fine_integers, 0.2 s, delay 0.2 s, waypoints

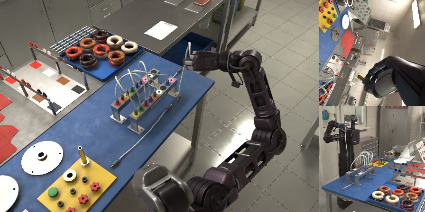R 384 -449 492, 88 -21 -43, 31 93 18, 10, tips 12 27 104, 20 50 105, 5 50 105, -8 36 47, -18 35 43. Base. Camera -80 152 1077, 49 -48 -73, -70 -72 0
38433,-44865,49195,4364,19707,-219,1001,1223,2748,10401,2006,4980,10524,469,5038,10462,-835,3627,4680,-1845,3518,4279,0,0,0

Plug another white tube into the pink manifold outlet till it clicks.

38428,-44862,49210,4402,19777,-192,0,1392,4945,9505,1739,3746,10055,459,4001,9930,-844,3604,4675,-1777,3401,4388,2,-28,0
